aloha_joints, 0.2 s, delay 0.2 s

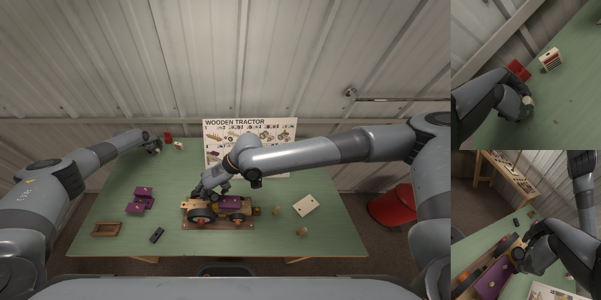R joints 74 55 -89 130 87 -37 -20, 366 38 1009, 0 2 -100, -23 97 2, 43, tips 17 17 123, 26 77 125, 6 76 124, -13 40 67. L joints 51 47 -71 47 97 -26 -15, 698 383 848, -1 -2 -100, -97 26 0, 16, tips 17 -31 123, 25 -64 125, 6 -63 124, -13 -40 61. Torso joints 778. Base. Head 0 50. Camera 127 0 1528, 64 0 -77, 0 -100 0
[0.894, 0.826, -1.246, 0.821, 1.685, -0.460, -0.263, 0.16, 0.017, -0.031, 0.123, 0.025, -0.064, 0.125, 0.006, -0.063, 0.124, -0.013, -0.040, 0.061, 1.295, 0.968, -1.561, 2.265, 1.511, -0.640, -0.342, 0.45, 0.017, 0.017, 0.123, 0.026, 0.077, 0.125, 0.006, 0.076, 0.124, -0.013, 0.040, 0.067, 0.778, 0.000, 0.000, 0.000, 0.002, 0.873]

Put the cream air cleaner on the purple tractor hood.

[0.895, 0.829, -1.248, 0.826, 1.682, -0.460, -0.258, 0.01, 0.018, -0.038, 0.121, 0.025, -0.059, 0.123, 0.006, -0.060, 0.123, -0.013, -0.040, 0.058, 1.292, 0.981, -1.560, 2.267, 1.519, -0.640, -0.353, 0.45, 0.017, 0.018, 0.123, 0.026, 0.077, 0.125, 0.006, 0.076, 0.124, -0.013, 0.041, 0.067, 0.778, 0.000, 0.000, 0.000, 0.002, 0.874]
